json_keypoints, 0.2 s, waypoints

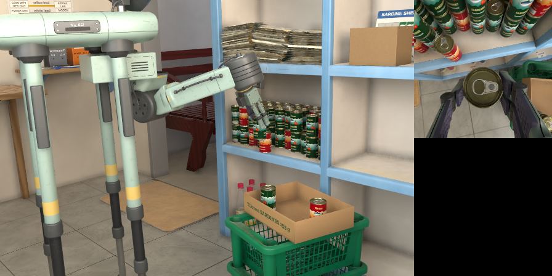R 692 67 632, 42 3 -91, 8 -100 0, 52. Base. Camera -229 -1435 984, 41 88 -23, 90 -43 -5
{"arm": {"points": [642.0, 62.8, 741.0, 689.1, 102.7, 631.9, 695.3, 30.7, 632.2]}, "base": [0.0, 0.0, 0.000]}

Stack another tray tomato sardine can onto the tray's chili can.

{"arm": {"points": [662.1, 107.7, 746.3, 705.8, 148.6, 637.6, 718.4, 87.2, 637.7]}}
